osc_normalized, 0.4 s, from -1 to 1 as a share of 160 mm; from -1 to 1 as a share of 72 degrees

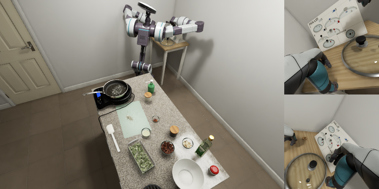R 619 -271 1063, 0 0 -100, 99 -15 0, 52, tips 21 22 153, 33 95 155, 9 94 154. L 697 -10 930, 0 0 -100, -88 47 0, 35, tips 22 -23 153, 22 -102 155, 8 -54 93. Base. Camera -1804 -561 2128, 65 21 -73, 32 -95 1

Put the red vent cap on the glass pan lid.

[-0.293, -0.334, -0.371, -0.003, -0.001, 0.193, 0.12, 0.000, 0.000, 0.000, 0.000, 0.000, 0.000, 0.000, 0.000, 0.000, 0.528, 0.179, 0.001, 0.004, 0.002, -0.037, 0.60, -0.001, -0.011, 0.001, 0.000, 0.053, 0.000, 0.000, 0.000, 0.000, 0.000, 0.000, 0.000]
